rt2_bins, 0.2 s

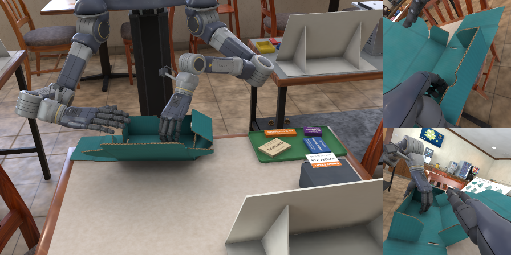R 550 -143 835, -10 56 -82, 38 79 49, 30, tips 56 103 75, 27 143 97, 4 154 102, -17 144 98, -40 122 86. L 486 56 774, -4 4 -100, -76 64 5, 78, tips 15 1 125, 20 -93 125, 4 -90 125, -13 -86 122, -27 -86 110. Base. Camera 1588 31 1428, -86 7 -50, 10 99 -4

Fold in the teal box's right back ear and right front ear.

0 126 130 104 126 129 124 177 128 128 127 128 128 128 128 129 127 128 128 128 128 128 128 128 128 128 128 128 128 55 128 128 128 128 128 128 128 128 128 128 128 128 128 128 128 128 128 128
